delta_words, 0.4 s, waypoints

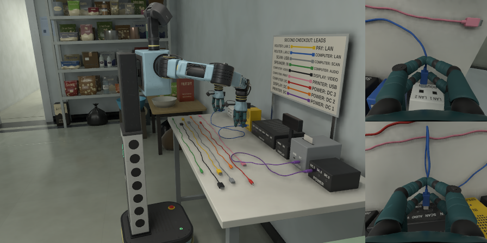R 299 477 1508, -5 100 -1, -2 1 100, 0, tips 19 -3 131, 19 6 132, -19 13 131, -19 -12 130. L 228 493 1911, -4 100 -1, -35 0 94, 0, tips 18 5 130, 19 -4 131, -19 -16 129, -19 9 129. Base. Camera 560, -1 29 96, 100 3 0

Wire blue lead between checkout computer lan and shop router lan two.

R down 39 away 38 ccw 9t500531477i500456460m500457466r500542466 L right 2 down 23 away 3 cw 9t501471479i500541462m500540472r500462469 B500500500
